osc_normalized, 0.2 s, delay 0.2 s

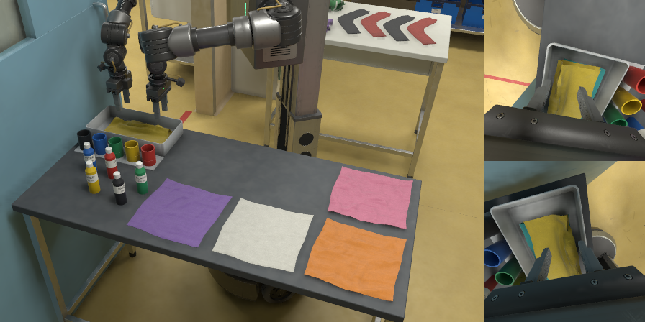R 559 -133 111, -1 0 -100, -60 -80 0, 50. L 427 -36 112, 0 0 -100, 59 81 0, 50. Base. Camera 621 1632 1142, -23 -76 -61, -96 29 1

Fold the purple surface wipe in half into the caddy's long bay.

[0.021, 0.091, 0.069, 0.000, 0.000, 0.000, 0.08, 0.025, 0.099, 0.067, 0.000, 0.000, 0.000, 0.10, 0.000, 0.000, 0.000]
